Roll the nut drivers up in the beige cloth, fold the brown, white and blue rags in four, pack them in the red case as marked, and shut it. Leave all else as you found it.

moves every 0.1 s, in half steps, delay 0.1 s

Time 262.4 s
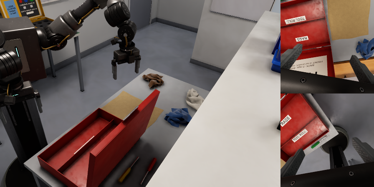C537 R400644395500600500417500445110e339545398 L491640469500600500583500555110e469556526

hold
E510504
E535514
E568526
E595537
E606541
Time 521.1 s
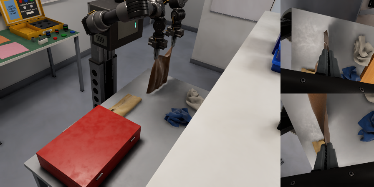C537 R534661558500600500583500444002e500572510 L567661607500600500583500444002e597572658

R505520496 L508522497
R510530493 L511532494
R514534489 L513536490
R516534488 L516534488
R518530487499500498500 L519532488
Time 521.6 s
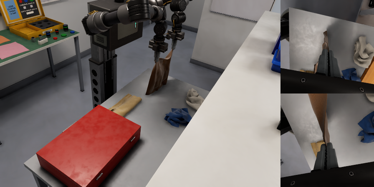C537 R536667557499600500583501444002e502576510 L569667606500600500583500444002e599577656

R518528487 L520528487
R522526486 L522528486
R525528484 L525528484
R528528481 L527528482
R530528480 L529528478
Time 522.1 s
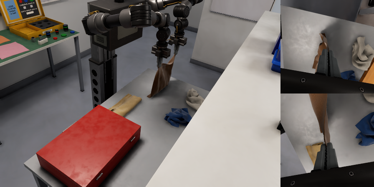C537 R541674553500600500583500444002e505582509 L575675603500600500583500444002e601584653

R530528480 L529528478e502518483
R528528481 L530526480e502514486
R528528481 L528526481
R528526481 L528528481
R528528481 L528528481
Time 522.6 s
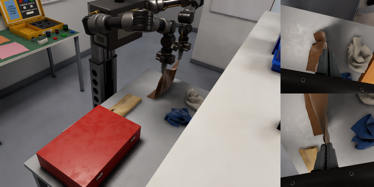C537 R548681548500600500583500444002e508588509 L581681598500600500583500444002e602589650

R527530480 L528528481
R529530478 L528530481
R530532480 L530532480
R530532480e513520510 L532534479
R532534479e513522510 L532534479
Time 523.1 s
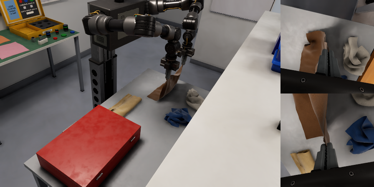C537 R556689543500600500583500444002e511595510 L590689593500600500583500444002e603595646

R532534479e513524510 L532534479
R530534480 L529532478
R528532481 L527532480
R524528482 L522528483
R522522486 L522524486
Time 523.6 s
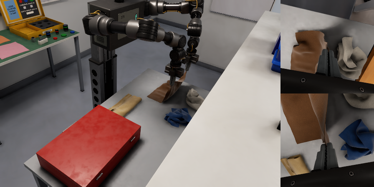C537 R563697538500600500583500444002e514601513 L597697588500600500583500444002e603601642

R517518490 L517518490
R511514492 L511514492
R506508495 L506506495
R502502499
hold
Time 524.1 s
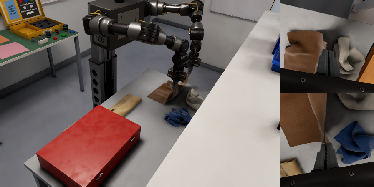C537 R568702535500600500583500444002e516605515 L601703585500600500583500444002e603605639

hold
hold
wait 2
R494490505 L492490503
R484480509 L484480509
R478470514 L478470514
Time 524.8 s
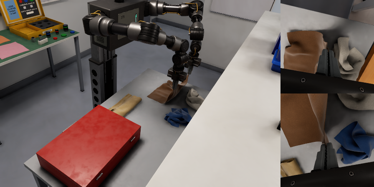C537 R567702535500600500583500444002e516604515 L601702585500600500583500444002e603604639

R475466516 L473466518
R472462519 L470462520e498468514
R467460522 L467460522
R464454525 L465454524
R462454526e482460489 L462452526
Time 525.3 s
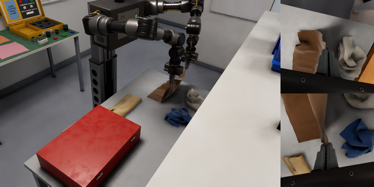C537 R561693540501600499583499444002e512598512 L594693589500600500583500444002e603597644

R462454526501500502500e481460492 L460454527
R461456524e481464492 L459456526
R461456524e484466495 L462456526
R462458526 L462458526
R459458528 L459460526
